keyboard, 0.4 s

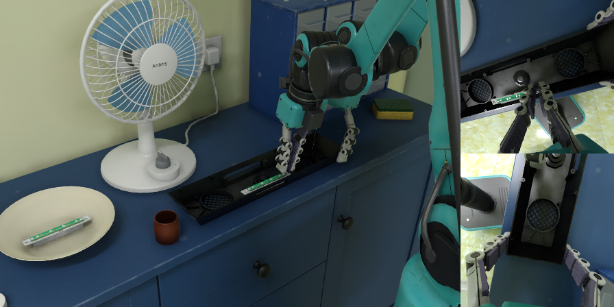R 214 576 981, -20 97 -15, -61 0 80, 100. L 118 546 871, -13 98 12, 85 5 53, 8. Camera 599, 0 52 86, 100 0 0

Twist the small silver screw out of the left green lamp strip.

R> x5 L> d3 f8 e19
